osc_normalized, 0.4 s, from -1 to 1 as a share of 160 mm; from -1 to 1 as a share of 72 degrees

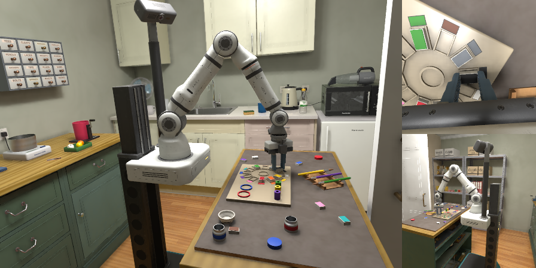R 513 93 48, 0 0 -100, 85 52 0, 30. Base. Camera 586 -1019 486, -35 91 -24, 94 34 -7

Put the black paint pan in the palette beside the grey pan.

[0.001, 0.000, -0.034, 0.000, 0.000, 0.000, 0.51, 0.000, 0.000, 0.000]
